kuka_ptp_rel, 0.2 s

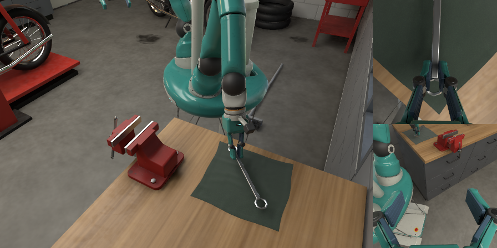R joints 4 8 96 42 91 69, 391 -113 319, -15 88 -44, 98 20 7, 96. L joints 80 -4 126 -21 17 27, 109 610 46, 1 37 -93, 100 -1 0, 11. Torso joints 537. Camera 420 1154 698, -19 -73 -65, -96 26 -1

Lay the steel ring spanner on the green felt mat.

R: PTP_REL {A1 -0.07, A2 0.02, A3 -0.01, A4 0.00, A5 -0.05, A6 0.05}
L: PTP_REL {A1 0.59, A2 2.25, A3 0.71, A4 -2.99, A5 -2.89, A6 2.75}
L: GRIP(0.0)
